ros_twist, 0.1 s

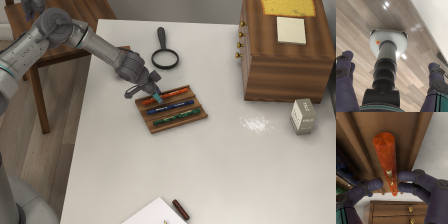R 468 -279 17, 48 -16 -86, 31 95 0, 15, tips 0 -15 84, 8 12 84, -8 11 85. L 276 -19 218, 0 0 -100, 0 -100 0, 83, tips 0 50 96, 8 -49 97, -8 -49 97. Camera -294 -1083 1156, 48 48 -73, 73 -68 3

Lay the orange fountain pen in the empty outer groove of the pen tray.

right_twist: {linear: {x: 0.002, y: -0.001, z: 0.007}, angular: {x: 0.00, y: 0.00, z: 0.00}}
right_gripper: {position: 0.021}
right_thumb: {thumb_x: 0.000, thumb_y: 0.000, thumb_z: 0.000}
right_index: {index_x: 0.000, index_y: 0.000, index_z: 0.000}
right_middle: {middle_x: 0.000, middle_y: 0.000, middle_z: 0.000}
left_twist: {linear: {x: 0.000, y: 0.000, z: 0.000}, angular: {x: 0.00, y: 0.00, z: 0.00}}
left_gripper: {position: 0.083}
left_thumb: {thumb_x: 0.000, thumb_y: 0.000, thumb_z: 0.000}
left_index: {index_x: 0.000, index_y: 0.000, index_z: 0.000}
left_middle: {middle_x: 0.000, middle_y: 0.000, middle_z: 0.000}
